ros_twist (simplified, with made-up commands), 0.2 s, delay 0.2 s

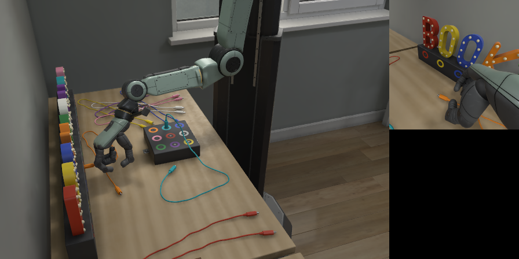R 494 -312 66, 23 25 -94, 72 -69 -1, 13, tips 22 33 129, 24 77 131, 8 52 89, -13 48 80. Base. Camera 1377 190 840, -81 -22 -53, -26 97 -1

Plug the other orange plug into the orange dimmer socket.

twist: {linear: {x: -0.003, y: -0.001, z: -0.036}, angular: {x: 0.00, y: 0.00, z: 0.00}}
gripper: {position: 0.010}
thumb: {thumb_x: 0.000, thumb_y: 0.009, thumb_z: -0.002}
index: {index_x: -0.002, index_y: 0.011, index_z: 0.002}
middle: {middle_x: 0.001, middle_y: 0.000, middle_z: 0.006}
ring: {ring_x: 0.000, ring_y: -0.001, ring_z: 0.007}
cmd_vel: {linear: {x: 0.000, y: 0.000}, angular: {z: 0.00}}
